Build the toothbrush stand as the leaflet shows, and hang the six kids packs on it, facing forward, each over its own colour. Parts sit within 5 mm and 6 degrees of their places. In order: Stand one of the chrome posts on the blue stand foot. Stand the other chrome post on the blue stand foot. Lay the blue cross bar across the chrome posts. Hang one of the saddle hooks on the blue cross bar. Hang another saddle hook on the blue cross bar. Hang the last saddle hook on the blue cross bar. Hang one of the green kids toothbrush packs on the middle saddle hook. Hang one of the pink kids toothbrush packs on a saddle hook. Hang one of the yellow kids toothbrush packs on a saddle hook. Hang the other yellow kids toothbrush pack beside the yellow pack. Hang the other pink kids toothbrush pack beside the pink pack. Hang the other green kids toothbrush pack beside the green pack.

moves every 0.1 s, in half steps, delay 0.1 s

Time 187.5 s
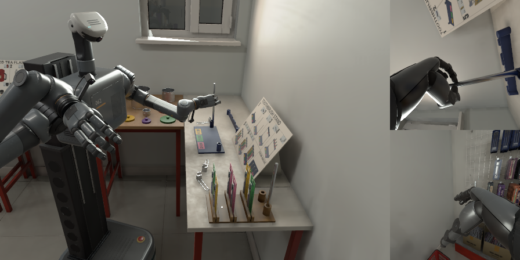C527 R455582390575566489521462410096t517487622i529606623m506607625r482607621e348615391 L532644621542513590413535535000t517466607i525445609m506455563r486457556e408634618

L498498502
L498498504
L498502502
L500504500
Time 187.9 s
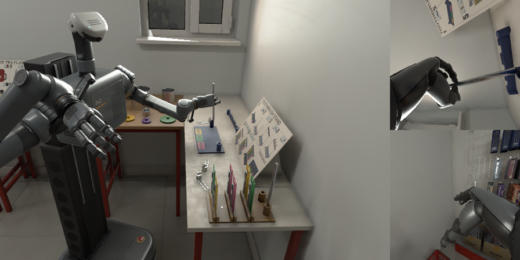C527 R455582390575566489521462410096t517487622i529606623m506607625r482607621e348615391 L531644622542513590413535535000t517466607i525445609m506455563r486457556e408634619

L500506500
L500508500
L502506500
L502504502
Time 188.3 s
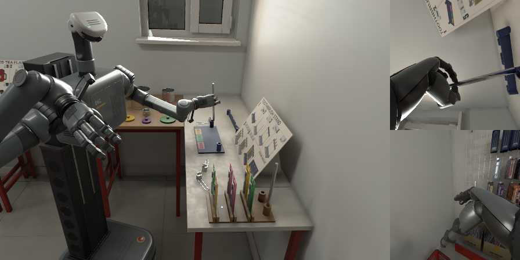C527 R455582390575566489521462410096t517487622i529606623m506607625r482607621e348614391 L531644621542513590413536535000t517466607i525445609m506455563r486457556e408634618

L502502504
hold
L500504502
L498506500
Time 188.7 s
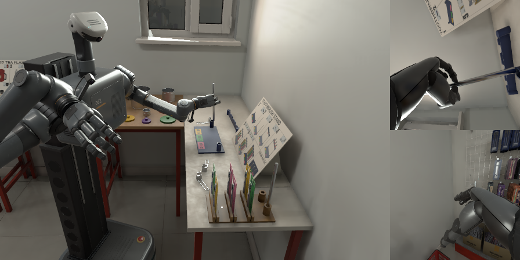C527 R455582390575566489521462410096t517487622i529606623m506607625r482607621e348615391 L531644622542513590413536535000t517466607i525445609m506455563r486457556e408634618

hold
L500508502
L502506504
L502504504
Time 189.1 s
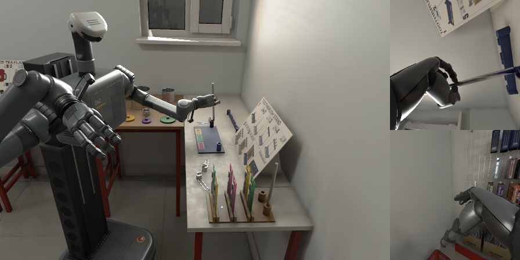C527 R455582390575566489521462410096t517487622i529606623m506607625r482607621e348615391 L531644622542513590413536535000t517466607i525445609m506455563r486457556e407634618

hold
hold
L500506500
L500508500
hold
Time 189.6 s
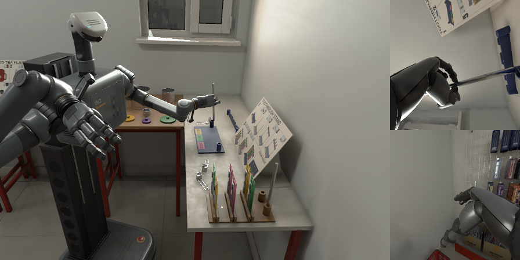C527 R455582390575566489521462410096t517487622i529606623m506607625r482607621e348615391 L531644622542513590413536535000t517466607i525445609m506455563r486457556e407634618

L502506504
L502504506
L502504504
hold
L500506500
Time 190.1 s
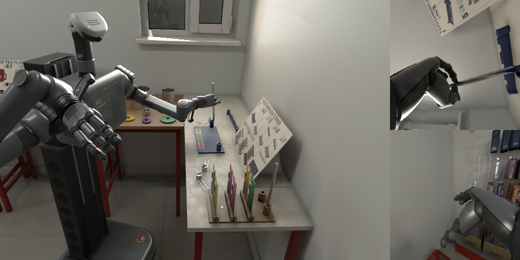C527 R455582390575566489521462410096t517487622i529606623m506607625r482607621e348615391 L531644623542513590413536535000t517466607i525445609m506455563r486457556e407634618

L500508500
hold
L504506504
L504504504
hold
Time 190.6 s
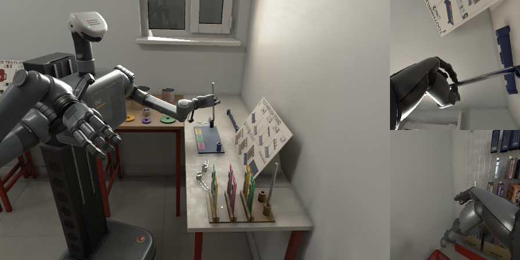C527 R455582390575566489521462410096t517487622i529606623m506607625r482607621e348615391 L531645622542513590413536535000t517466607i525445609m506455563r486457556e408634618

L500506500
hold
L500508502
L502506502
L504504504
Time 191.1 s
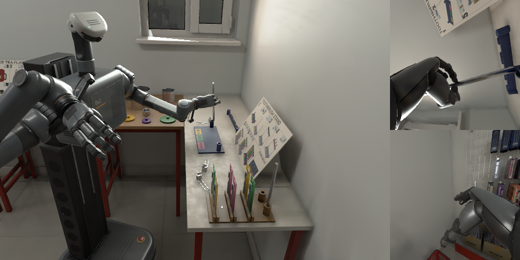C527 R455582390575566489521462410096t517487622i529606623m506607625r482607621e348615391 L531645623542513590413536535000t517466607i525445609m506455563r486457556e408634618

hold
hold
L500506500
hold
L502508500
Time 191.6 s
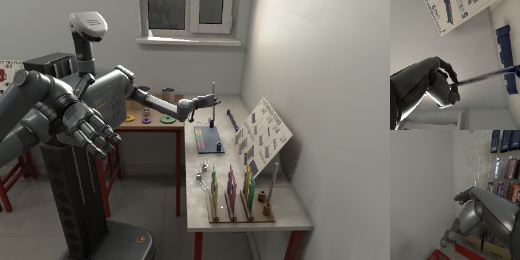C527 R455582390575566489521462410096t517487622i529606623m506607625r482607621e348615391 L532645623542513590413536535000t517466607i525445609m506455563r486457556e408634618

L504506502
L504504502
hold
L502506500
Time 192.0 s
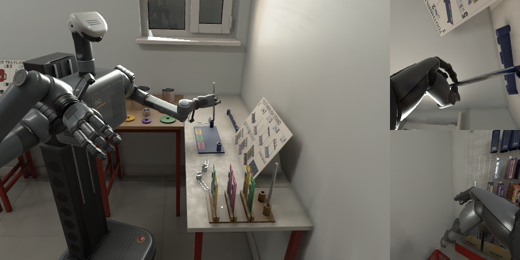C527 R455582390575566489521462410096t517487622i529606623m506607625r482607621e348615391 L532645623542513590413536535000t517466607i525445609m506455563r486457556e408634618

hold
L500508502
hold
L504504502
hold
L502504500
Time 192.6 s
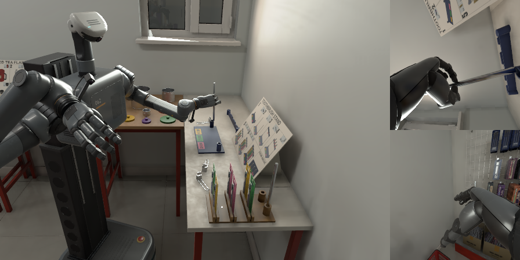C527 R455582390575566489521462410096t517487622i529606623m506607625r482607621e348615391 L532645623542513590413536535000t517466607i525445609m506455563r486457556e408634618

L500506500
hold
L500508502
L502508502
L504504500
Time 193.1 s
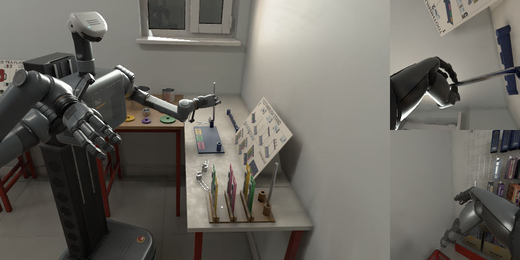C527 R455582390575566489521462410096t517487622i529606623m506607625r482607621e348614391 L532645623542513590413536535000t517466607i525445609m506455563r486457556e408634618

hold
L500506500
hold
L500508502
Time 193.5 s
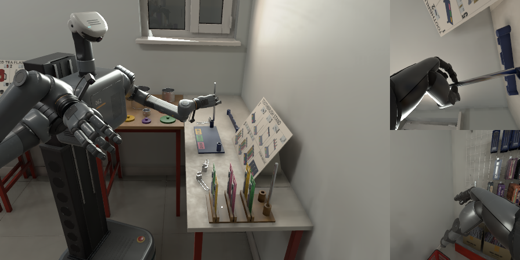C527 R455582390575566489521462410096t517487622i529606623m506607625r482607621e348615391 L533645623542513590413536535000t516466607i525445609m506455563r486457556e409635618

hold
L502506500
L504504498
L502506500
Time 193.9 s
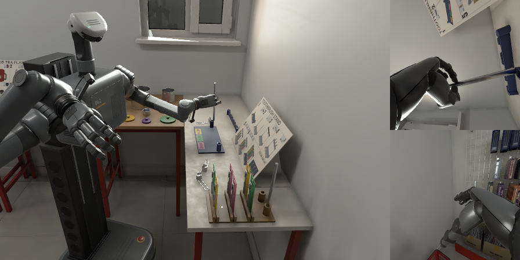C527 R455582390575566489521462410096t517487622i529606623m506607625r482607621e348615391 L533645623542513590413536535000t516466607i525445609m506455563r486457556e409635618

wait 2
L500508502
hold
L502506498
L502504498
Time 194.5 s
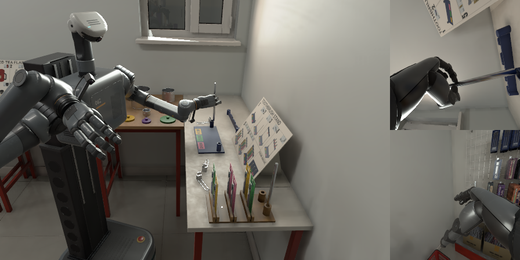C527 R455582390575566489521462410096t517487622i529606623m506607625r482607621e348615391 L533645622542513590413536535000t516466607i525445609m506455563r486457556e409635618

hold
L500506502
hold
hold
hold
